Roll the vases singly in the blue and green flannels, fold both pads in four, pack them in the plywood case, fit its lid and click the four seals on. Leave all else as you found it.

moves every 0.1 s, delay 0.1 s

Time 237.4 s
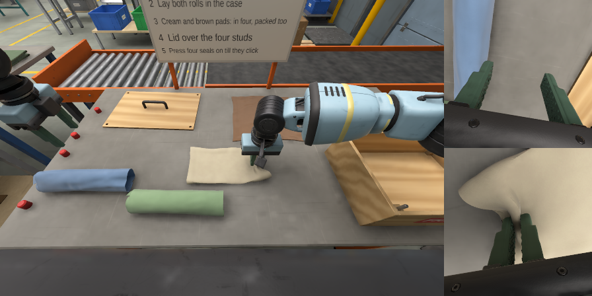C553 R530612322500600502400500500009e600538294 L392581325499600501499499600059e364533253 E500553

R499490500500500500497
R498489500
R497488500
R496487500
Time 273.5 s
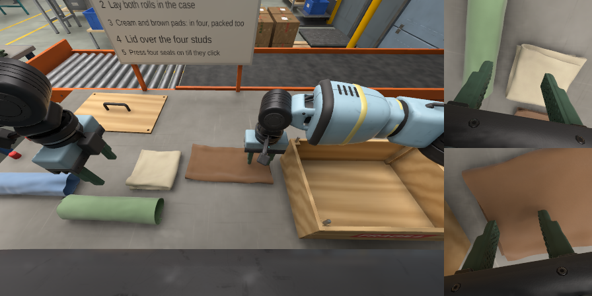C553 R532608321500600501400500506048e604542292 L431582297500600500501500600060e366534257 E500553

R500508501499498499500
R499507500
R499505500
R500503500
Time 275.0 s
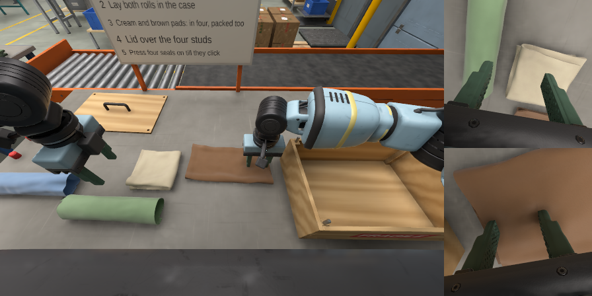C553 R532612321501600500400500504048e603545293 L431582297500600500501500600060e366534257 E500553

hold
hold
R500503500
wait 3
R500504500
hold
R500503500
R500503500500500500494
R499504500
R498503500500500500494
R497503500
R497504500
R498504500499500500494
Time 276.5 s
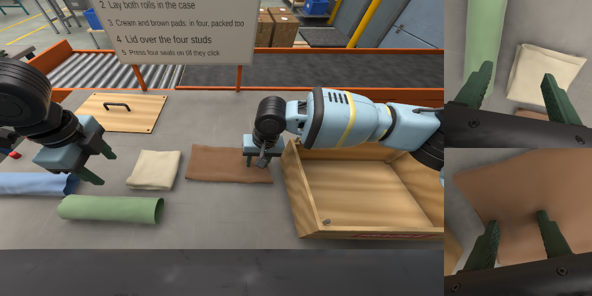C553 R531612321500600501400500504042e602545293 L431582297500600500501500600060e366534257 E500553

R497503500
R497504500500499500494
R497504500
R498503500500500500494
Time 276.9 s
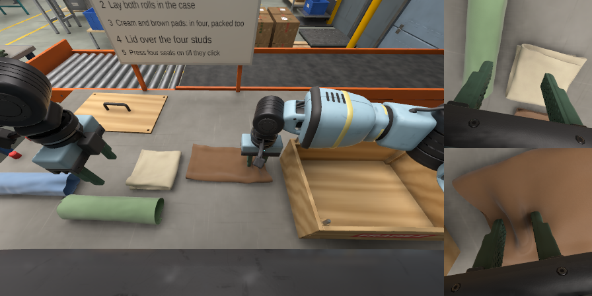C553 R530612321500600500400500503031e601545293 L431582297500600500501500600060e366534257 E500553

R497503500
R498504500500500500494
R498504499
R498503499500500500494
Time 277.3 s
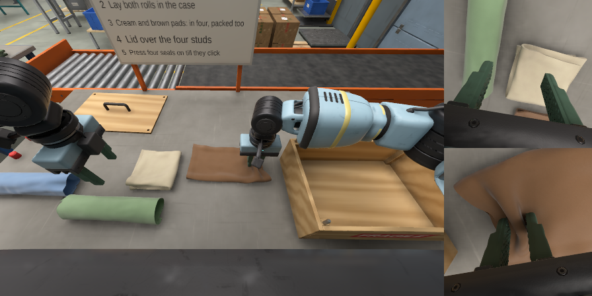C553 R529612321500600501400500503020e600546294 L431582297500600500501500600060e366534257 E500553

R497504500
R497504500499500500494
R497503499
R498503499500500500496
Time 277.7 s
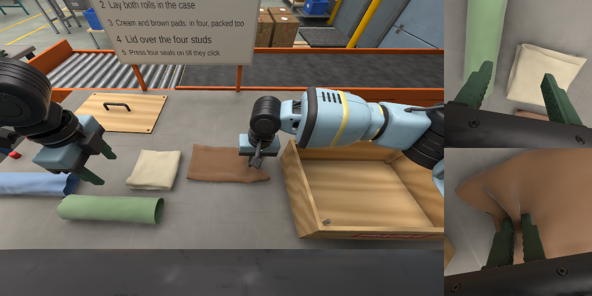C553 R528612321501600500400501503011e600546294 L431582297500600500501500600060e366534257 E500553

R498504500
hold
hold
R499503499500500500497
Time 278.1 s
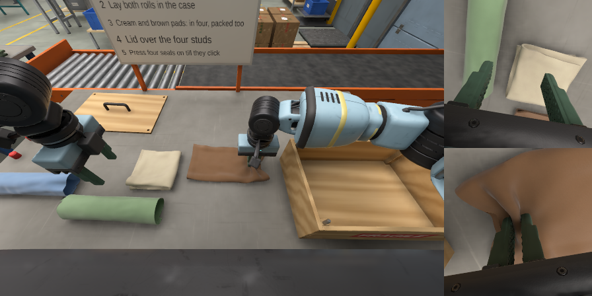C553 R528612321501600501400501504010e599546294 L431582297500600500501500600060e366534257 E500553

hold
R499503499499500500497
hold
hold
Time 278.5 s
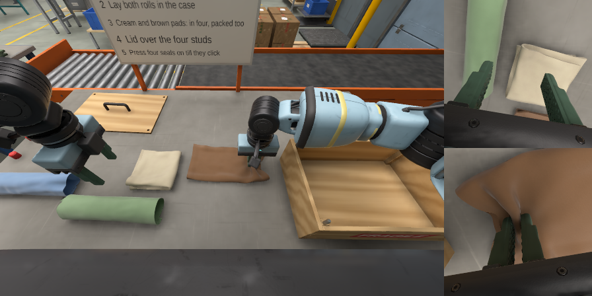C553 R528612321501600500400501504009e599546294 L431582297500600500501500600060e366534257 E500553

R499500500500500501500
R499496500
R499492500
R498489500500500500497
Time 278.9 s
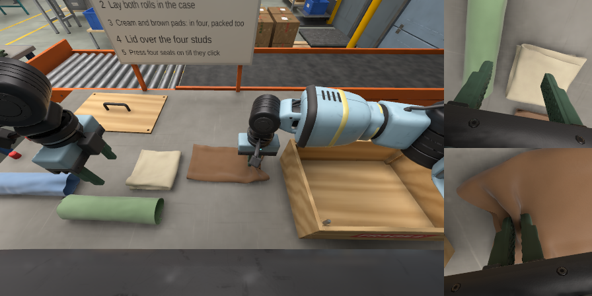C553 R527611321500600500400500504009e599545294 L431582297500600500501500600060e366534257 E500553

R496488500
R495488500
R495487500
R494487500
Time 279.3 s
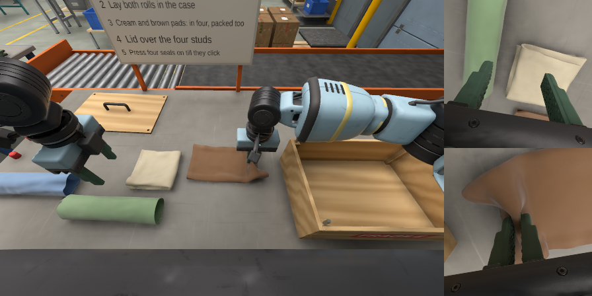C553 R526606321500600500400500504009e599543294 L431582297500600500501500600060e366534257 E500553

R491487501
R490487501
R489488501500500499500
R488489501500500498500
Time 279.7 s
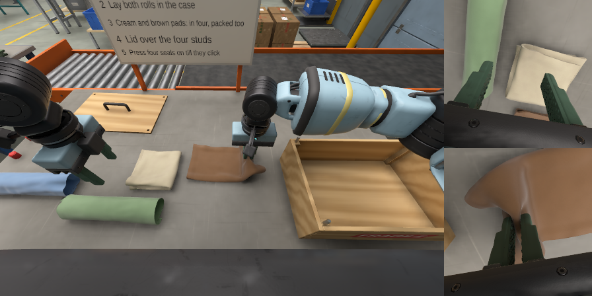C553 R522600321501600500400501503009e596541296 L431582297500600500501500600060e366534257 E500553

R486489501500500498500e483490506
R484490501500500497500
R483491501500500496500
R483493501500500496500
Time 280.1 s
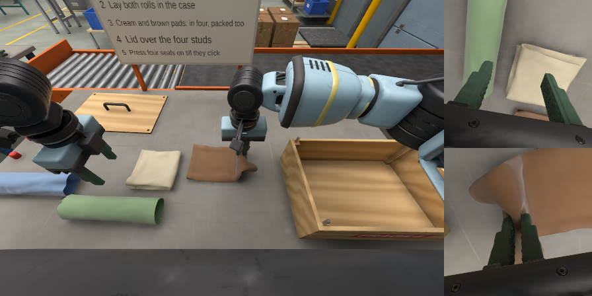C553 R516596322505600500400505503009e589537298 L431582297500600500501500600060e366534257 E500553

R482494501500500496500
R482496501500500495500
R481498501500500495500
R481500501499500494500
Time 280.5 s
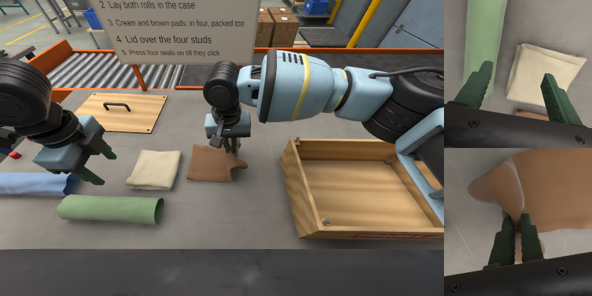C553 R507593322513599500401513503009e574535301 L431582297500600500501500600060e366534257 E500553

R481502502500500494500
R483503502500500494500
R484504501500500495500
R484506500500500495500
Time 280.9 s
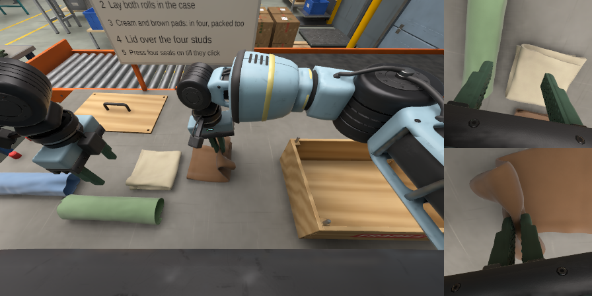C553 R500594323521598499402521503009e564535301 L431582297500600500501500600060e366534257 E500553

R485507501500500495500e475500497
R487508501500500495500
R489509501500500496500
R490511500500500496500
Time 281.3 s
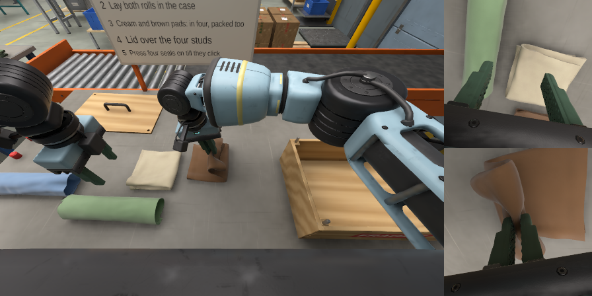C553 R493598323528596499404528503009e553536300 L431583298500600500501500600060e366534257 E500553

R491510501500500497500
R493509501500500497500
R495509500
R496510500500499498500
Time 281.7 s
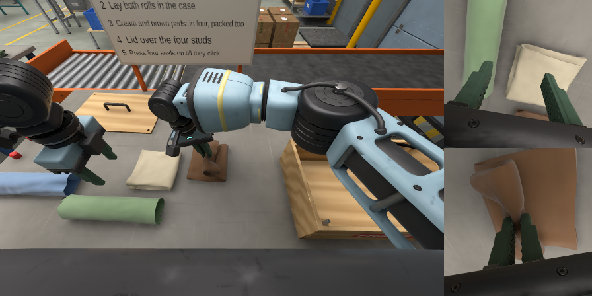C553 R490602323532595498405532503009e545539299 L431583297500600500501500600060e366534257 E500553

R497510501
R497509500500500499500
R498508500
R499507500
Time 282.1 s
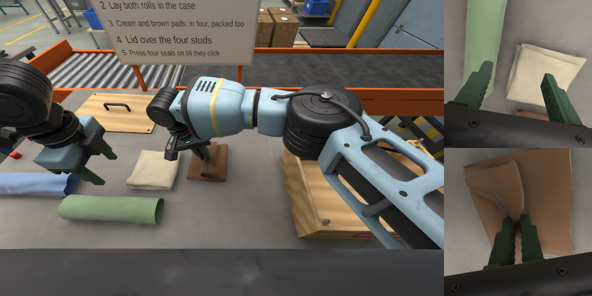C553 R488607323534594498406534503009e541542297 L431583297500600500501500600060e366534257 E500553

R500505500
hold
hold
hold
R500498500500500500515
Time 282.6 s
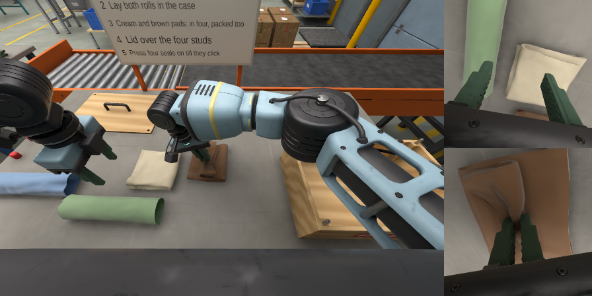C553 R488608323534594498406534503009e541543297 L431583298500600500501500600060e366534257 E500553

R500497500500500500533
R500494500
R499491500500500500525
R498488500
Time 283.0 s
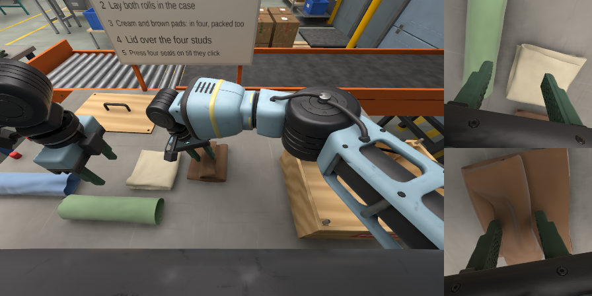C553 R488606323534594499406534503049e541542297 L431583297500600500501500600060e366534257 E500553

R497486500
R498487500500500502500
R500488500501500506500e512490505
R503488500501500510500e525490507
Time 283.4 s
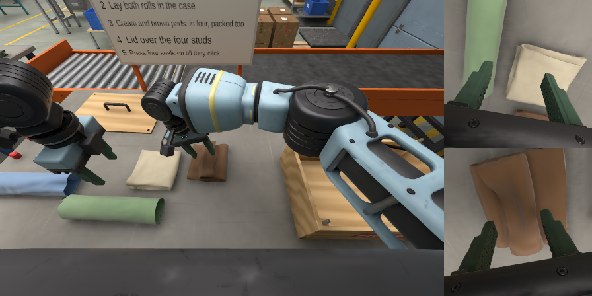C553 R487600323532595499405532503054e542539298 L431583297500600500501500600060e366534257 E500553

R505487500501500512503e531493507
R507490500500500513500e535497506
R508495499500500513500
R509497498500501511500
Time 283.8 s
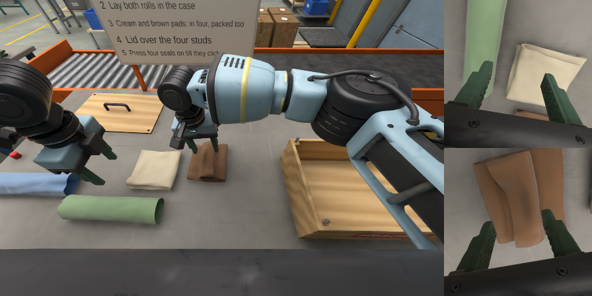C553 R490595323514599500401514503057e554536301 L431583297500600500501500600060e366534257 E500553

R510498497500500509500
R508499498499500507500
R506500499499500505500
R503500499500500503500
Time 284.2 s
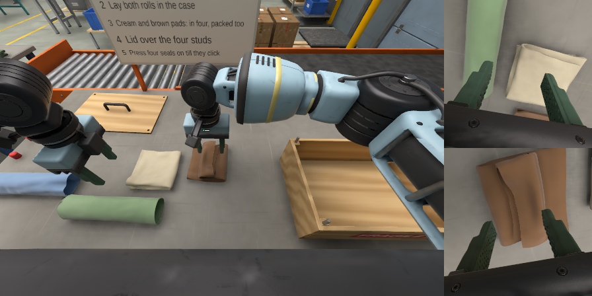C553 R493594322501600500400501504057e567537301 L431582297500600500501500600060e366534257 E500553

hold
hold
hold
R503502499500500500494
R506504498500500501500
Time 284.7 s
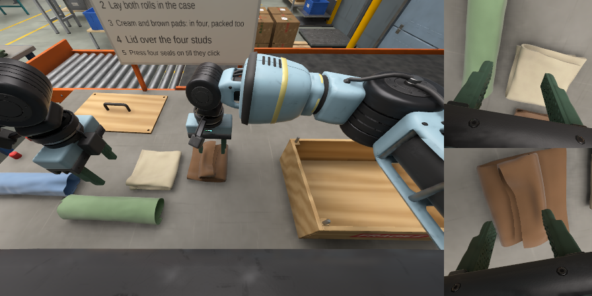C553 R494594322499600500400499504057e569538301 L431582297500600500501500600060e366534257 E500553

R509507498500500502494
R510508497500500503500
R510509497500500504494
R508509497500500504500
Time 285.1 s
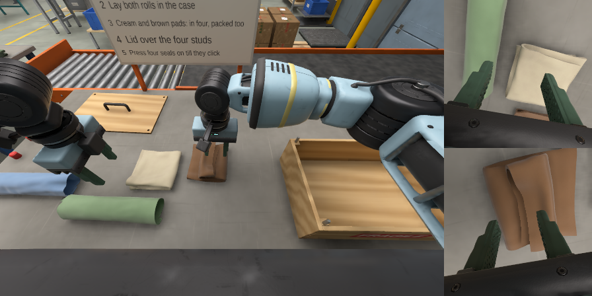C553 R497597321496600500400496504045e575540301 L431582297500600500501500600060e366534257 E500553

R507511498500500503494
R505511499500500503500
R504511499500500503494
R502511499500500503500
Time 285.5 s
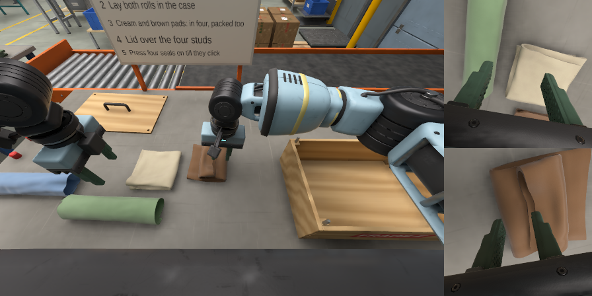C553 R500602320491600500400491503033e580544300 L431582297500600500501500600060e366534257 E500553

R501511499500500501494e503504499
R500512500e502503499
R500512500500500500494e501505499
R500510500e501505499
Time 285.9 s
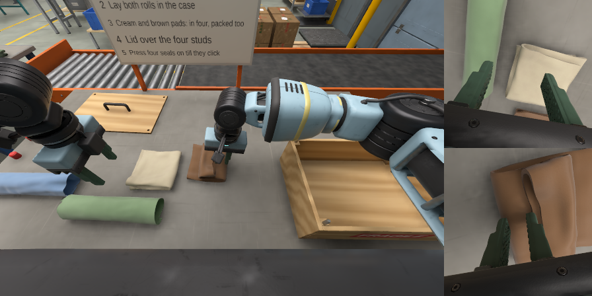C553 R501607320489599500401489504021e582546299 L431582297500600500501500600060e366534257 E500553

R500507500 L500500500
R500505500500500500497
hold
hold
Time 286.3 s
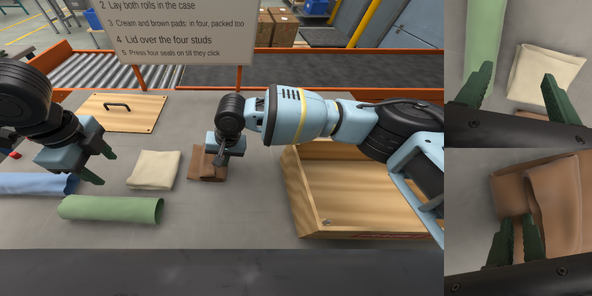C553 R501610320488599500401488504012e582548299 L431582297500600500501500600060e366534257 E500553

hold
R500501500
R500503500
hold
R500503500
hold
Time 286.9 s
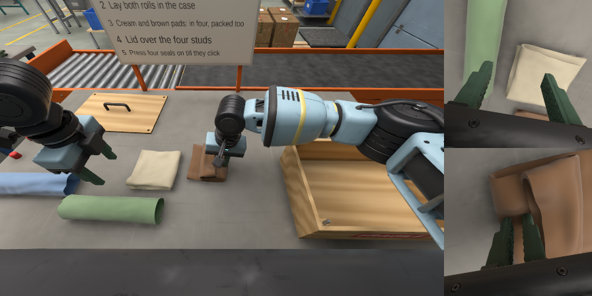C553 R501611320488599500401488504012e582548299 L431582297500600500501500600060e366534257 E500553

R500503500
R500503500
R500504500
hold
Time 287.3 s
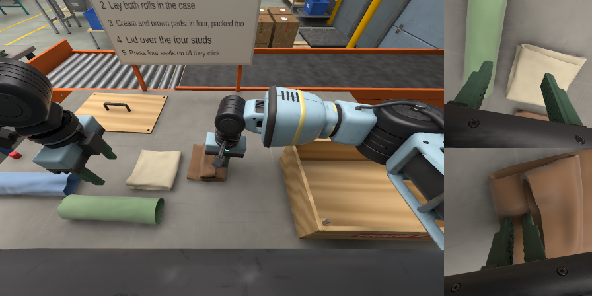C553 R501611320488599500401488504012e582549299 L431582297500600500501500600060e366534257 E500553

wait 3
R500504500
R500504500500501500500
R500504500500501500506
R498504500500500498500
R497505500500500497512
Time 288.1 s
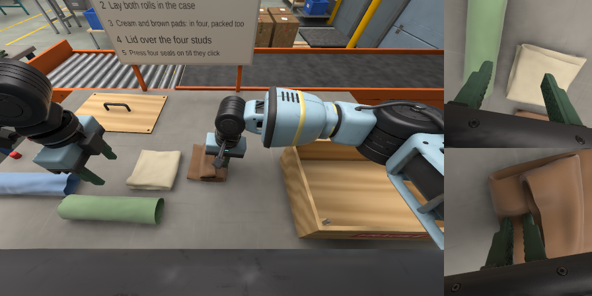C553 R501611320488599501401488504017e582549299 L431582297500600500501500600060e366534257 E500553

R496504500500500497500
R496504500499500497508
R495504500499500497500
R494504500500500498511
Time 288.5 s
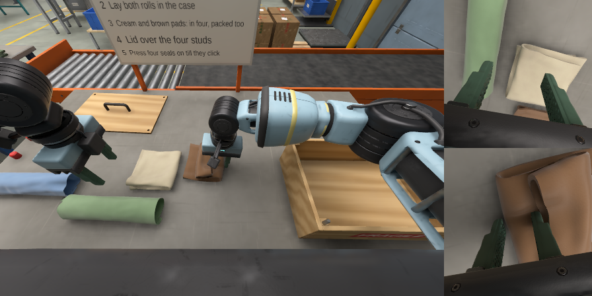C553 R499612320493600500400493504032e577548300 L431582297500600500501500600060e366534257 E500553

R494505500500500498500
R494504500500500498511
R494505500499500498500
R494505500499500498511
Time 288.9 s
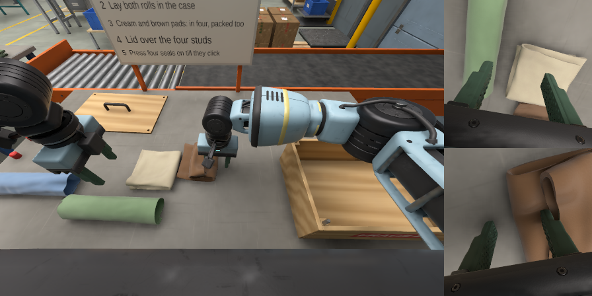C553 R497612320494600501400494504054e575548300 L431582297500600500501500600060e366534257 E500553

R493505500500500498500
R493505500500500498511
R493505500
R493505500500500498512
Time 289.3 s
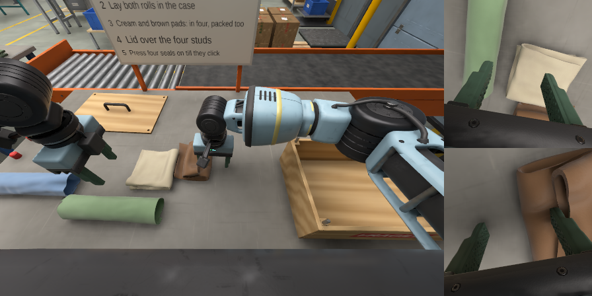C553 R494612321495600500400495504075e572548301 L431582298500600500501500600060e366534257 E500553

R493505500
R494505500499500498511
R494505500
R494505499500500498510
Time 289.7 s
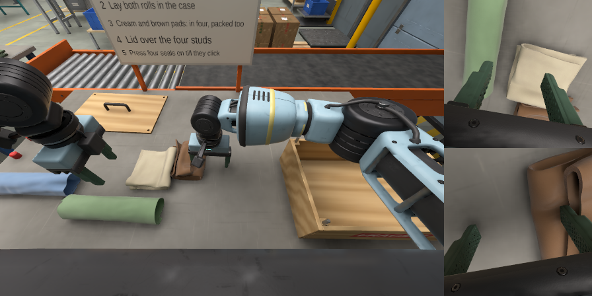C553 R491612321496600500400496504097e569549301 L431582297500600500501500600060e366534257 E500553

R494505499
R496505500
R498505500
hold
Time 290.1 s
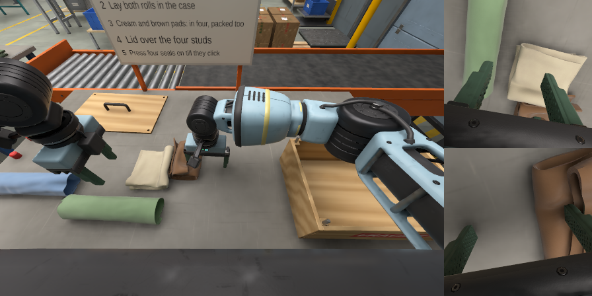C553 R489612321496600501400496504107e566549301 L431582298500600500501500600060e366534257 E500553

hold
R500505499499500497494
hold
R501505499499499496494
R503504499499499497494
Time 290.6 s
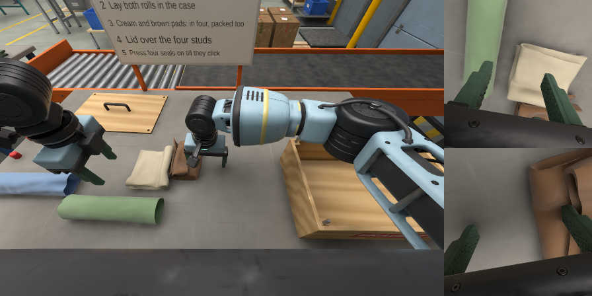C553 R489612321496600500400496504098e565549301 L431582297500600500501500600060e366534257 E500553

R505504499499500498494
R506505499499500498494
R506505499499500498494
R506504499499500499494
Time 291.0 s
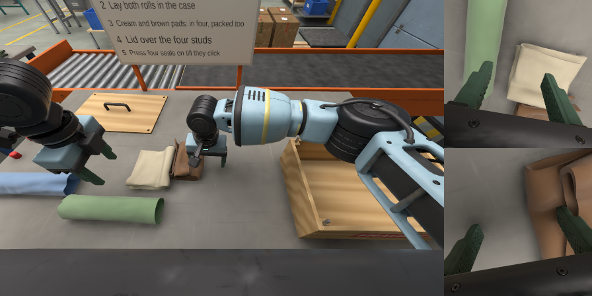C553 R490612321496600500400496504086e566549301 L431582297500600500501500600060e366534257 E500553

R507504500500500500494
R507504500500500500494
R507504499500500500494
R507504499500500500494
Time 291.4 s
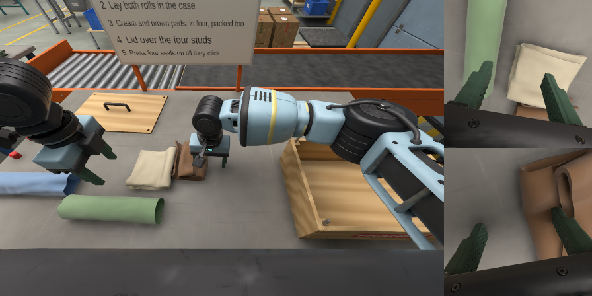C553 R492612321494600500400494503075e569549300 L431582297500600500501500600060e366534257 E500553

R507504500499501500494
R506504500499500500494
R506504500500500501494
R506504500500500501494
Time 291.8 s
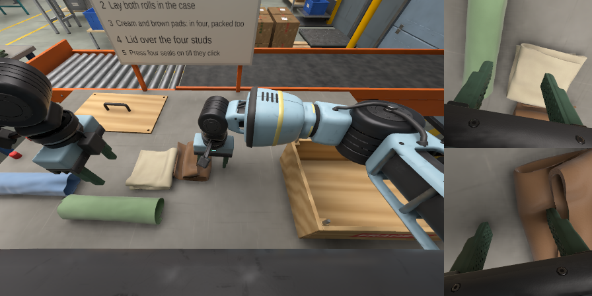C553 R494612320491600500400491503064e573550300 L431582297500600500501500600060e366534257 E500553

R505504500500500501494
R504504499500500502494
R503504500500500503494
R501503500500500502494
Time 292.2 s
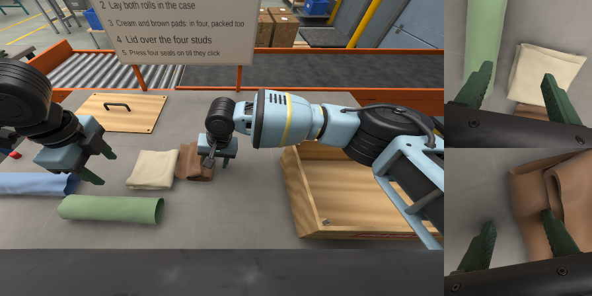C553 R495612320486599500401486503052e577551300 L431582297500600500501500600060e366534257 E500553

R499503500500500501494
R498503500499500500494
R498503500499500499494
R498503500500500499494
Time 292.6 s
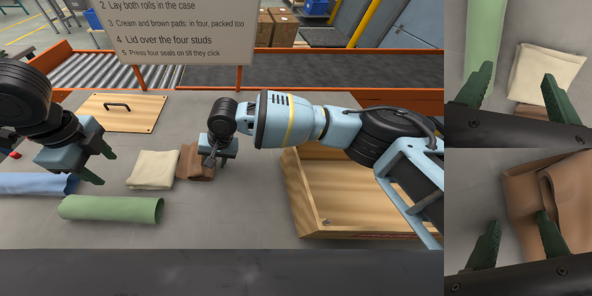C553 R494612320484599500401484503040e577552299 L431582297500600500501500600060e366534257 E500553

R498503500500500499494
R498503500500500499494
R498503500500500499494
R498503500500500499494
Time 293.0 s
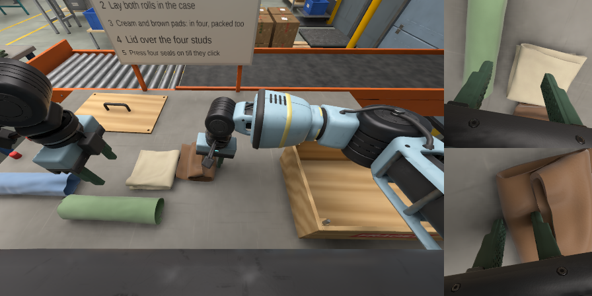C553 R493612321484599500401484503029e577552299 L431582297500600500501500600060e366534257 E500553

R498503500500500499494
R498503500500500499494
R498504500499500499494
R499504500499500500494
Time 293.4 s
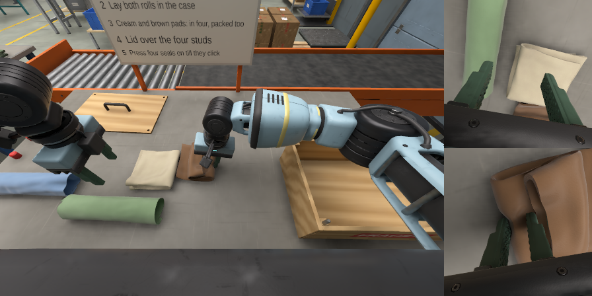C553 R492612321484599500401484503019e575551300 L431582297500600500501500600060e366534257 E500553

R500504500500500500494
R501505500500500499494
R501505499500500499495
R501504499
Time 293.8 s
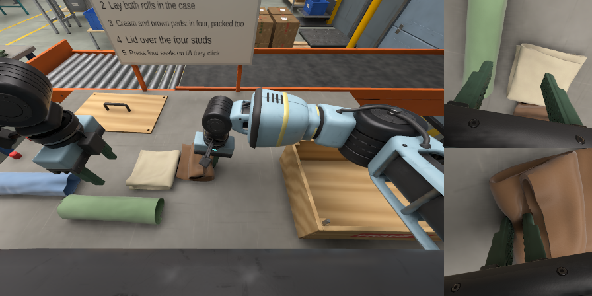C553 R492611321484599500401484503012e575551300 L431582297500600500501500600060e366534257 E500553

R501504500500501500496
hold
R501504500499500499500
hold
